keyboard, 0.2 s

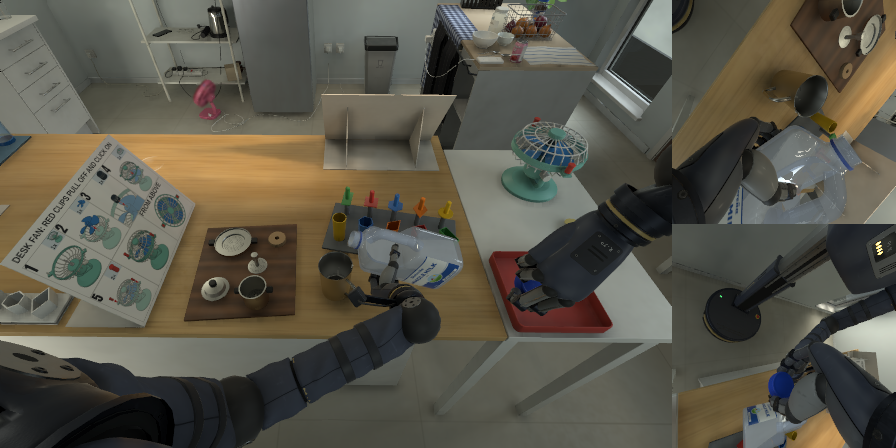R 282 408 250, -4 91 41, -71 26 -66, 33, tips 14 23 124, 23 70 126, 5 71 125, -10 43 56, -22 42 51. L 109 605 440, 10 2 99, 29 -96 -2, 60, tips 6 -10 124, 22 -84 125, 4 -86 126, -12 -88 122, -27 -88 108. Base. Head 22 48. Camera 1620, 0 74 67, 100 0 0

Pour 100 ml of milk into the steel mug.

R> x15 L> x15
